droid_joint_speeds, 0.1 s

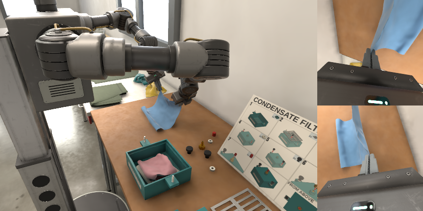R joints 88 22 -117 95 -25 -2 -113, 560 -21 959, 17 58 -79, 98 -1 20, 2. L joints 94 29 -119 107 -59 -23 75, 550 213 948, 33 0 -94, -94 2 -33, 2. Torso joints 834. Base. Camera 81 -813 1454, 36 80 -48, 91 -41 0

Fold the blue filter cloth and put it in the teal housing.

[-0.15, -0.14, -0.03, -0.51, 0.09, 0.26, -0.19, 0.94, -0.18, -0.08, -0.01, -0.48, 0.21, 0.09, -0.37, 1.00, 0.000, 0.000, 0.000, 0.00]
